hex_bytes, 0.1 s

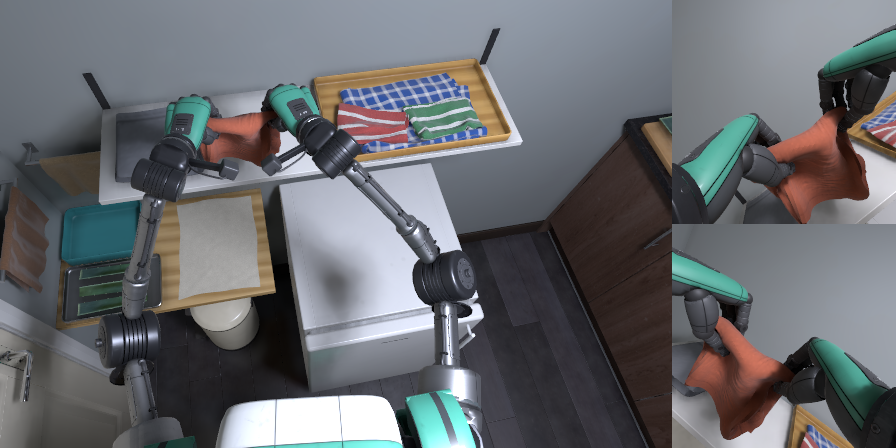R -98 697 604, -38 81 45, -35 -58 74, 2, tips 15 37 125, 22 55 127, 3 54 126, -12 47 122, -28 48 109. L -198 697 585, 16 81 57, 0 58 -82, 3, tips 14 -31 125, 19 -50 125, 4 -49 127, -12 -47 122, -28 -59 109. Base. Camera 1360, 4 88 47, 100 -4 0

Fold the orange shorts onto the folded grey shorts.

800800800800800800FFF800800800800800800800800800800800800800800800800800800800800800FFF80080080080080080080080080080080080080080080080093B800
